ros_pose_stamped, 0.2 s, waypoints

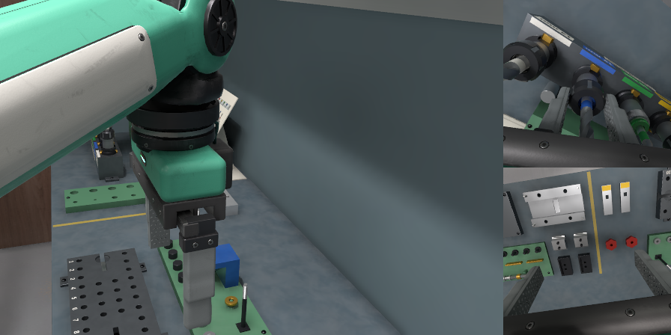R 460 -424 334, 0 0 -100, 0 100 0, 110. L 538 668 148, 0 0 -100, -34 94 0, 41. Base. Camera 371 -747 568, 41 83 -38, 91 -42 6
right_pose: {position: {x: 0.4603, y: -0.4242, z: 0.3340}, orientation: {x: 0.000, y: 1.000, z: 0.000, w: 0.002}}
right_gripper: {position: 0.1100}
left_pose: {position: {x: 0.5385, y: 0.6683, z: 0.1475}, orientation: {x: 0.175, y: -0.985, z: 0.000, w: 0.001}}
left_gripper: {position: 0.0414}
base: {forward: 0.0000, left: 0.0000, turn_left: 0.000}

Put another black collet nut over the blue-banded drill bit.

right_pose: {position: {x: 0.4608, y: -0.4238, z: 0.3340}, orientation: {x: 0.000, y: 1.000, z: 0.000, w: 0.002}}
left_pose: {position: {x: 0.5394, y: 0.6685, z: 0.1456}, orientation: {x: 0.165, y: -0.986, z: 0.002, w: -0.001}}
left_gripper: {position: 0.0015}
base: {forward: 0.0000, left: 0.0001, turn_left: 0.000}
